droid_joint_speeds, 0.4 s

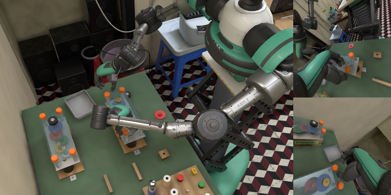R joints 46 34 -53 110 16 -111 91, 488 -170 178, 2 0 -100, 70 -72 1, 31, tips 15 24 125, 24 70 125, 6 70 125, -10 40 66, -21 39 60. L joints 69 12 -60 53 93 -101 -99, 496 37 170, -1 0 -100, 74 68 -1, 31, tips 15 -24 124, 24 -70 125, 6 -70 125, -10 -40 67, -22 -39 60. Torso joints 325. Base. Camera 664 627 1085, -26 -58 -77, -91 41 0

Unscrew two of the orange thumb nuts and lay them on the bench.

[0.00, -0.19, 0.01, -0.24, -0.10, -0.16, 0.25, 0.68, 0.000, 0.000, 0.000, 0.000, 0.000, 0.000, 0.000, 0.000, 0.000, 0.000, 0.000, 0.000, 0.000, 0.000, 0.000, 0.12, -0.22, -0.11, -0.36, -0.08, -0.23, -0.55, 0.68, 0.000, 0.000, 0.000, 0.000, 0.000, 0.000, 0.000, 0.000, 0.000, 0.000, 0.000, -0.003, 0.000, 0.000, 0.000, 0.000, 0.000, 0.000, 0.000]
